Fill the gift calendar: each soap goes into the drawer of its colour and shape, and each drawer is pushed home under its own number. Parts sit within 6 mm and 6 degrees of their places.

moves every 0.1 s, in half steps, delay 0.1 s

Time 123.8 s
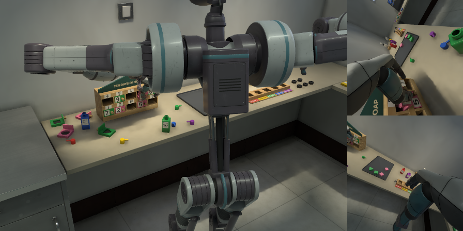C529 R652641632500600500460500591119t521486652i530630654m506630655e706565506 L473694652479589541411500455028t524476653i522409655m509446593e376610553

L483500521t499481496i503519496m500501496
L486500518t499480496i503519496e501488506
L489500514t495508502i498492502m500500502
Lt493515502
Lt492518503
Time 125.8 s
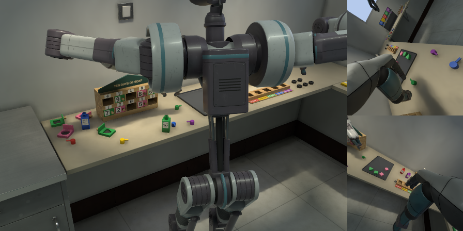C529 R652641633500600500460500591119t521486652i530630654m506630655e706564506 L505693657495594534401499487023t521473653i522413655m509446593e388604581

L625504528478550500500e601528615
L626502532479550502500e616532612
L629506530479550504500e629538606
L629512528479550504500e645540601
L621520525480548506500e651538590
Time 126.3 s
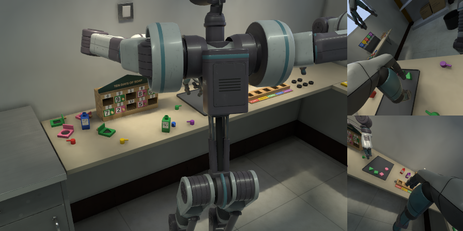C529 R652641633500600500460500591119t521486652i530630654m506630655e706564506 L538695664504599514405499532023t521472653i522412655m509446593e416610610

L611524525484544509500e654534574
L600532520488536508500e645532558
L590538518493528507500e632530541
L569538514495518505500e603526525
L549528510
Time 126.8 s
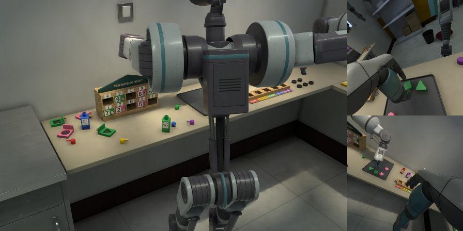C529 R652641633500600500460500591119t521486652i530630654m506630655e706564506 L565703669501600500422501562023t521472653i522412655m509446593e454620629

L525516505502502502500
hold
hold
hold
L500502500
